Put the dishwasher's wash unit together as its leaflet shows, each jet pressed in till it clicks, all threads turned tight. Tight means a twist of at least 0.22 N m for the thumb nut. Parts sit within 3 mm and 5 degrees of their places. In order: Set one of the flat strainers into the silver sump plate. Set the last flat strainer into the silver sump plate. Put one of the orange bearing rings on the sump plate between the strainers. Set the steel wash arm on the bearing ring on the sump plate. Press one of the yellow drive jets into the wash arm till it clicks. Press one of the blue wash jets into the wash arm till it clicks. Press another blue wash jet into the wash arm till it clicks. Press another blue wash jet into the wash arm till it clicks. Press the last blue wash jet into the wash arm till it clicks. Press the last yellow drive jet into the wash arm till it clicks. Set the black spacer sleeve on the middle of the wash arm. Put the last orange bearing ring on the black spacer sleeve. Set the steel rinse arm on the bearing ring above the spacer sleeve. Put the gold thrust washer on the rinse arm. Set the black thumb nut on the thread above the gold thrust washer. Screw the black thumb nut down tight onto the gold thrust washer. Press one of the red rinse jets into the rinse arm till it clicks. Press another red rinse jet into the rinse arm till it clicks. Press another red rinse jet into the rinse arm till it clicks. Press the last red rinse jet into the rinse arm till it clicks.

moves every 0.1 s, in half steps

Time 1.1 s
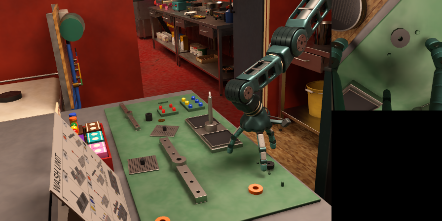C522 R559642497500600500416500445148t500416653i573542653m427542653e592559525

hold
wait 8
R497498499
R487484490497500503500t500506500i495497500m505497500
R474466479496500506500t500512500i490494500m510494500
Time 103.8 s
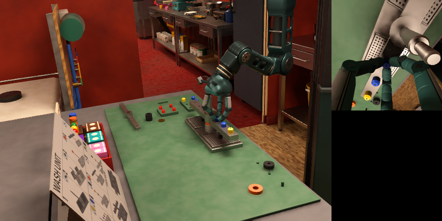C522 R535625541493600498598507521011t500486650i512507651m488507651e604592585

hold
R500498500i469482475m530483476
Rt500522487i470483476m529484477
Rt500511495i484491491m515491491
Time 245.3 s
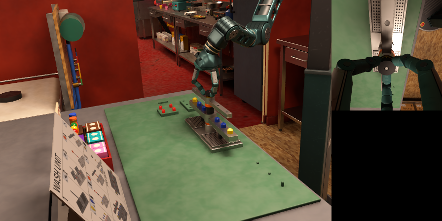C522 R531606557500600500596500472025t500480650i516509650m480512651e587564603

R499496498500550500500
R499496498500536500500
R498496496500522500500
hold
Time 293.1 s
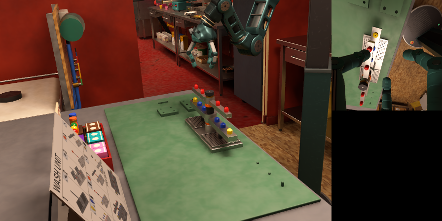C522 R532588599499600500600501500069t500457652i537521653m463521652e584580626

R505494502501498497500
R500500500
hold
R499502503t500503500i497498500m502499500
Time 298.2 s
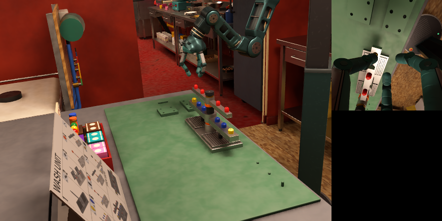C522 R522602610500600501600500506040t500472652i524514652m475514653e586584636

hold
hold
R500482500t500497500i503502500m498501500
R500462500t500491500i508504500m493504500
R498442501t500486500i512507500m489507500
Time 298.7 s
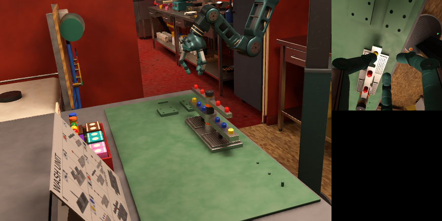C522 R522598610499600500600500506046t500469652i527516652m473516653e584583635

R500434500499500498500t500488500i511506500m489506500
R500438500
R500452500
R500474500500500500500
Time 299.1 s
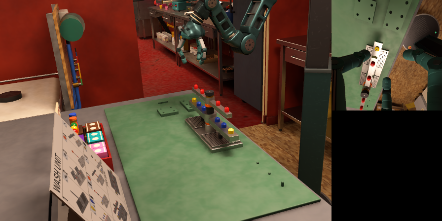C522 R522586610500600500600500506069t500457652i537521652m463522653e577579632

R500490500
hold
hold
hold
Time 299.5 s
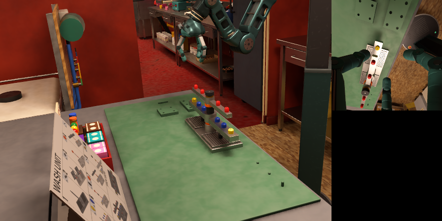C522 R522585610500600500600500506070t500457652i538522652m462522653e577578631

hold
hold
hold
hold
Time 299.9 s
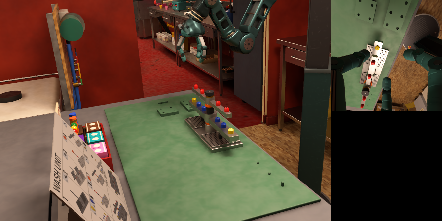C522 R522585610500600500600500506070t500457652i538522652m462522653e577578631

done
